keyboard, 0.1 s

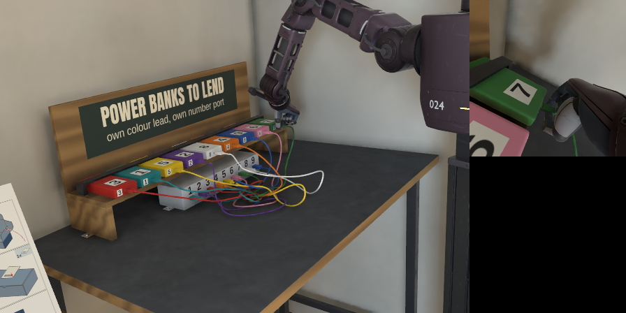R 115 386 1558, -18 96 22, 66 -5 75, 0, tips 10 32 89, 15 50 93, 5 38 52, -9 36 47, -18 35 43. Base. Camera 1322, -2 29 96, 100 9 0

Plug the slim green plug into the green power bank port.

> thumb 0 -1 1 index -1 1 1
